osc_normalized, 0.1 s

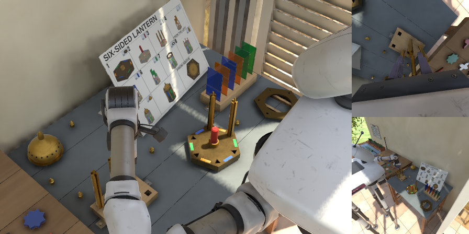R 589 100 208, 0 0 -100, -65 76 0, 36. Base. Camera 74 600 1123, 41 -56 -72, -80 -60 1

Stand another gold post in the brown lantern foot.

[0.000, 0.000, -0.008, 0.000, 0.000, 0.000, 0.35, 0.000, 0.000, 0.000]
